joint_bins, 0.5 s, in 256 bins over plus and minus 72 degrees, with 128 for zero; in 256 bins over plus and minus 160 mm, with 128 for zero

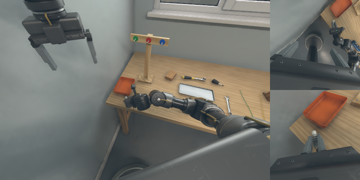R joints 37 30 -60 110 -31 -64 -96, 564 -106 45, 69 23 -69, 30 -95 -1, 17. L joints 155 3 -132 101 -40 57 -170, 452 73 459, 0 0 -100, 0 -100 0, 110. Torso joints 759. Camera 125 -23 652, 63 -19 -75, -29 -96 0

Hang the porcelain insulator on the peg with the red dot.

125 148 138 137 154 165 107 0 128 128 128 128 128 128 128 255 129
